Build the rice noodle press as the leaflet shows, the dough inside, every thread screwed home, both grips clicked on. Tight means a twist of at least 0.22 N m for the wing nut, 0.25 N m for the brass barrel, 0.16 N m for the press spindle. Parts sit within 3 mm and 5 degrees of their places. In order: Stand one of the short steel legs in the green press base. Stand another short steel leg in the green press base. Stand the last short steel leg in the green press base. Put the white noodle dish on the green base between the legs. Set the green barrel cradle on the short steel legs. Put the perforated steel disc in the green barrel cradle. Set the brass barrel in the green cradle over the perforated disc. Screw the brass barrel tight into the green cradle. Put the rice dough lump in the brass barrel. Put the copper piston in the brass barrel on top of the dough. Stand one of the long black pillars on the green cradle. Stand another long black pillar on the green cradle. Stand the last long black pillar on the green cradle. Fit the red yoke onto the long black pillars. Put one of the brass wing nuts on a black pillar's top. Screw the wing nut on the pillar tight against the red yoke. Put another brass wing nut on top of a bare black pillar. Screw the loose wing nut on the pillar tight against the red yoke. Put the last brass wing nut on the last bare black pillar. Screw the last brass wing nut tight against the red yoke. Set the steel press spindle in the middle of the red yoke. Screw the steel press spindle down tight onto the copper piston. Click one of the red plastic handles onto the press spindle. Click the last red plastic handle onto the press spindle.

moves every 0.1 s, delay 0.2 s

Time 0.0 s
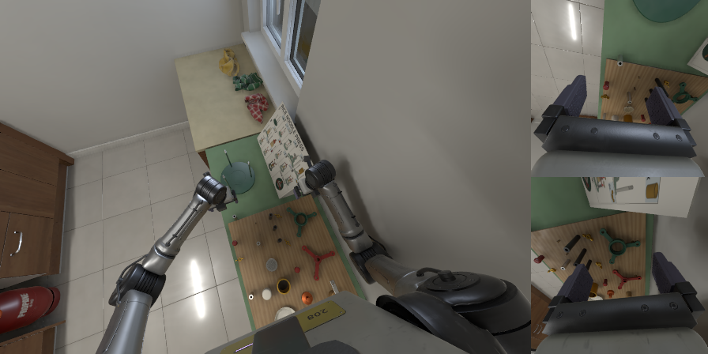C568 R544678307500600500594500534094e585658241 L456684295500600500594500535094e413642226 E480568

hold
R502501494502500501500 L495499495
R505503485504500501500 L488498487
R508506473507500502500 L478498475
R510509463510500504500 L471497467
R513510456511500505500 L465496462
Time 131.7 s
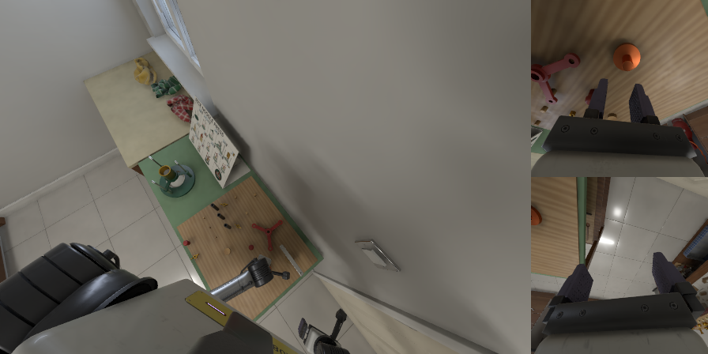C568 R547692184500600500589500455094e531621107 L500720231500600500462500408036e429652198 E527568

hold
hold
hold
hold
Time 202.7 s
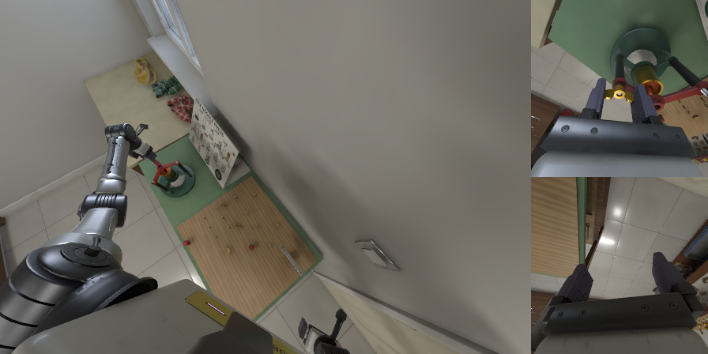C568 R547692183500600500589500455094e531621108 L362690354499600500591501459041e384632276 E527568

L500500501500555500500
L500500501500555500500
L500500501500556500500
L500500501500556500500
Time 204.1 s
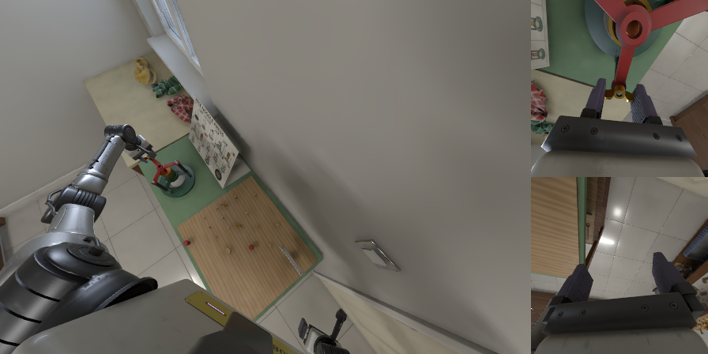C568 R547692184500600500589500455094e531621107 L362690354500600500436500423041e373622276 E527568

hold
L500500501
hold
hold
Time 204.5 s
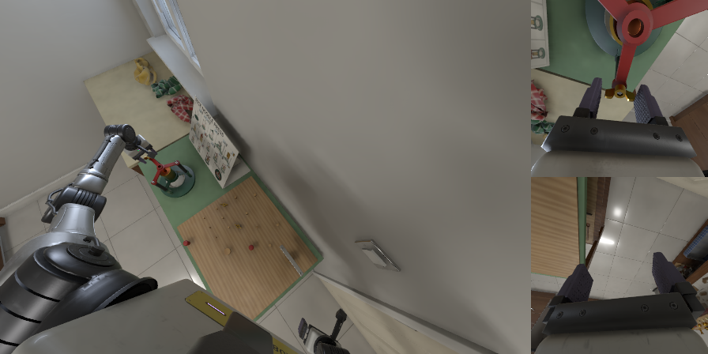C568 R547692184500600500589500455094e531621107 L362690354500600500436501423052e373622276 E527568

hold
L507496492
L513493483
L507495476e488502474
L497498473499500500500
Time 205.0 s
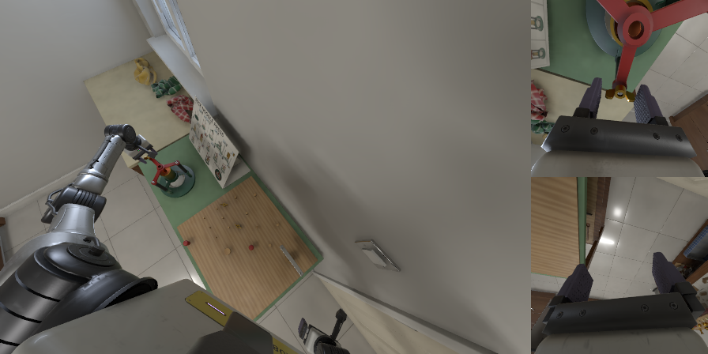C568 R547692184500600500589500455094e531621107 L363690353500600500437500423052e372622274 E527568

L487500478
L479500487
L472500502
L469500515
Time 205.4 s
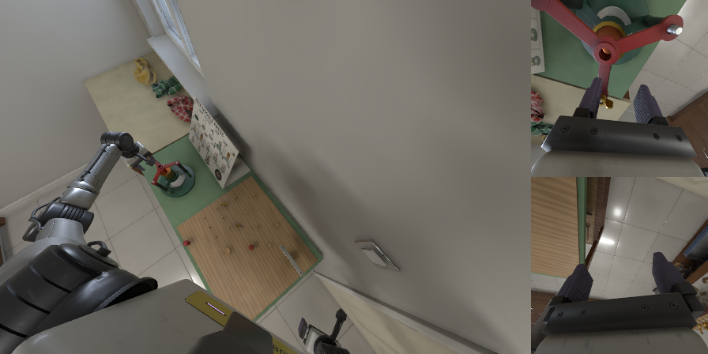C568 R547692183500600500589500455094e531621108 L363689343500600500437500423052e367621264 E527568

L475499526
L486499530
L504500524
L519500514
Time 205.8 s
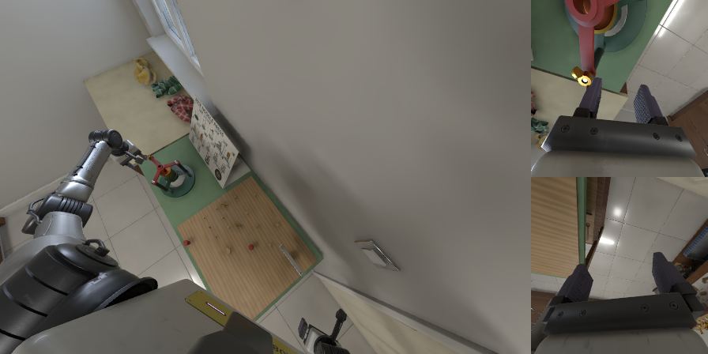C568 R547692184500600500589500455094e531621108 L351689347500600499437500423052e368619271 E527568

L528500499
L533500485
L526502473
L514502469
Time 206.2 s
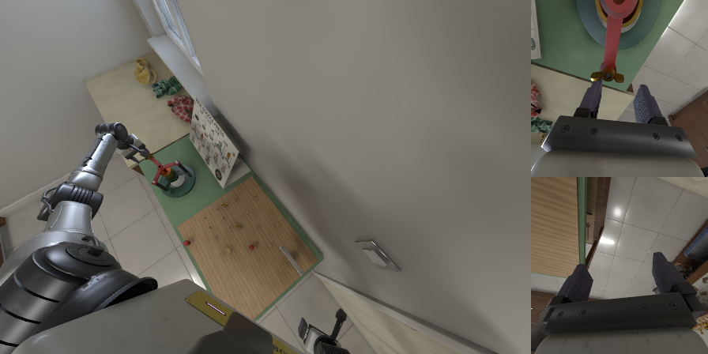C568 R547692184500600500589500455094e531621108 L356688353500600500437500423052e372620276 E527568

L495500477
L481500488
L471501503
L468500516
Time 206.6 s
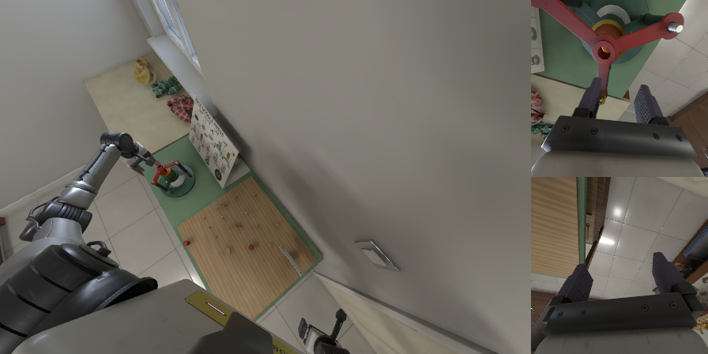C568 R547692184500600500589500455094e531621107 L363689343500600500437500423053e366621264 E527568

L475499527
L488499529
L507500522
L521500512
